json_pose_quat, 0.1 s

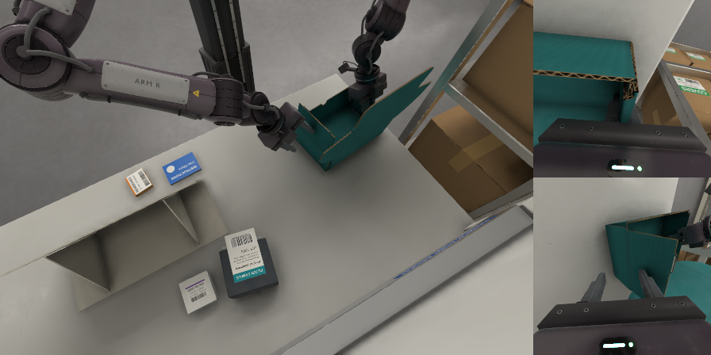R 413 -78 119, 20 55 -81, 4 82 57, 60. L 438 196 30, 41 -1 -91, 4 100 0, 9. Base. Camera 710 -378 734, -38 23 -90, 61 79 -6
{"right": {"position": [0.413, -0.078, 0.119], "rotation": [0.092, 0.049, 0.950, 0.293], "gripper": 0.060}, "left": {"position": [0.438, 0.196, 0.030], "rotation": [0.210, 0.018, 0.978, -0.004], "gripper": 0.009}, "base": [0.000, 0.000, 0.000]}

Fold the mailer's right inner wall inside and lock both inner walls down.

{"right": {"position": [0.416, -0.041, 0.111], "rotation": [0.091, 0.047, 0.957, 0.271]}, "left": {"position": [0.437, 0.198, 0.026], "rotation": [0.217, 0.020, 0.976, -0.004], "gripper": 0.007}}
